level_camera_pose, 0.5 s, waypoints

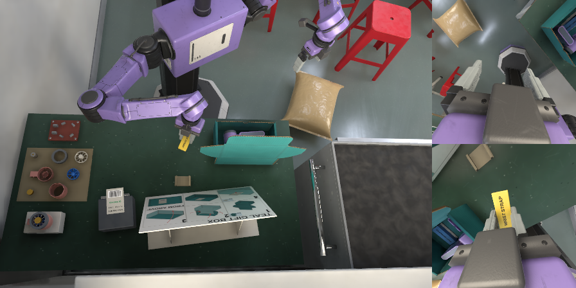R 6 1102 428, -8 98 -17, -93 -1 36, 30. L 443 933 683, 0 100 0, -84 0 -54, 94. Base. Camera 1214, 10 93 34, 99 -11 0
R501775357492598483407499536030 L611733421500600500416500446094 B500500500

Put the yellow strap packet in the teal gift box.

R556770359499598482400500504000
